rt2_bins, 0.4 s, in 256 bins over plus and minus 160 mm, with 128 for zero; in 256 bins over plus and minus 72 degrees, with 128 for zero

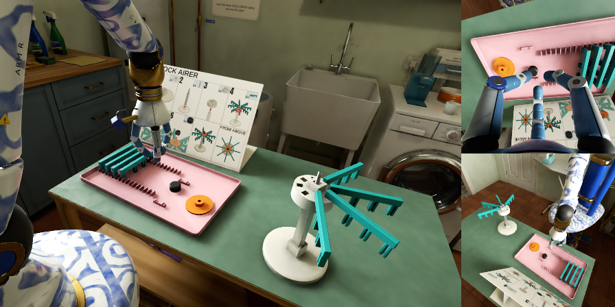R 397 223 142, -1 -3 -100, 31 95 -3, 23, tips 0 -20 147, 17 9 146, -17 10 147. Camera 128 -316 514, 61 60 -53, 73 -68 8

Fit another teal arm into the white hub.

0 110 201 96 130 128 176 213 128 128 128 128 128 128 128 128 128
